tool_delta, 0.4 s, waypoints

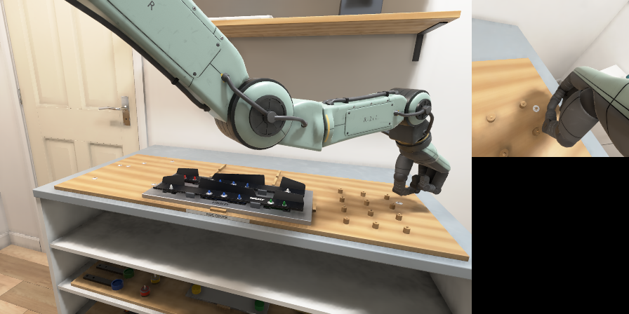R 440 267 623, -5 99 10, 95 2 30, 0, tips 22 47 129, 25 62 131, 8 52 86, -13 48 76. Base. Camera 312, 1 27 96, 100 -3 0

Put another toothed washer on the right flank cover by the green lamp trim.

R500503504498500500500t500501500i500498499m500500500r500500500 B500500500
